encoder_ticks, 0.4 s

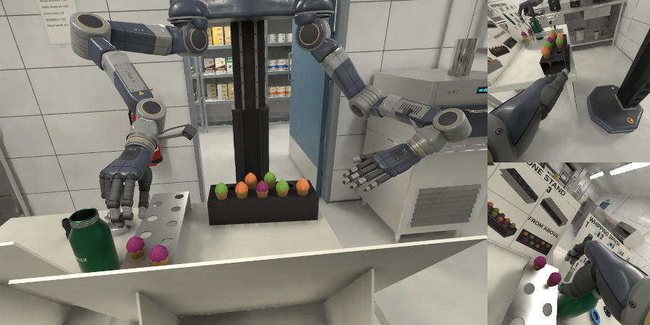R joints 48 90 -128 88 6 -40 114, 628 -290 144, 38 -6 -92, 91 -14 38, 48, tips 15 15 125, 23 79 125, 7 79 125, -10 40 66, -21 39 59. L joints 60 43 -55 57 75 -110 -77, 383 319 57, -44 -14 -89, -25 97 -3, 28, tips 55 -104 74, 26 -141 101, 5 -154 102, -17 -145 97, -40 -123 85. Torso joints 693. Base. Camera 1067 -94 434, -91 4 -40, 7 100 -4
2593,3074,596,3047,2118,1593,3340,48,15,15,125,23,79,125,7,79,125,-10,40,66,-21,39,59,2728,2540,1419,2693,2901,800,1172,28,55,-104,74,26,-141,101,5,-154,102,-17,-145,97,-40,-123,85,693,0,0,2048

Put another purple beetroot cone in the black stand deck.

2591,2977,615,2969,2055,1611,3321,49,15,14,125,23,79,125,7,79,125,-10,40,66,-21,39,59,2729,2540,1420,2695,2901,799,1173,28,55,-104,74,27,-143,97,5,-153,102,-18,-145,97,-40,-123,85,692,0,0,2048
